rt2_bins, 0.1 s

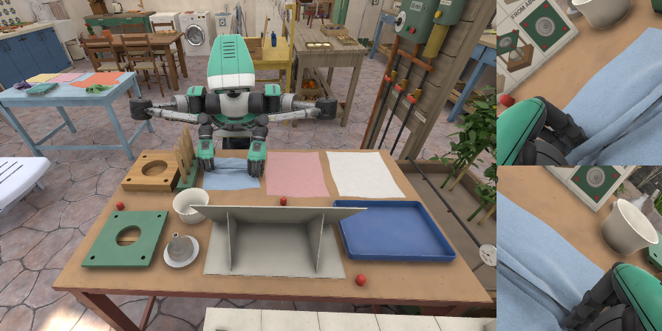R 520 -87 15, 3 1 -100, 100 4 3, 2, tips 15 28 124, 20 43 123, 4 47 125, -13 47 121, -27 49 110. L 533 96 16, 0 -6 -100, -99 16 -1, 38, tips 15 -16 125, 21 -63 128, 4 -73 126, -14 -76 124, -30 -77 112. Base. Camera 1326 122 696, -77 -4 -63, -2 100 -3

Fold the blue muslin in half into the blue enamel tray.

0 128 128 128 128 128 128 251 128 128 128 128 128 128 128 128 128 128 128 128 128 128 128 129 128 128 128 128 128 65 128 128 128 128 124 126 128 125 127 129 127 127 128 128 128 128 128 128
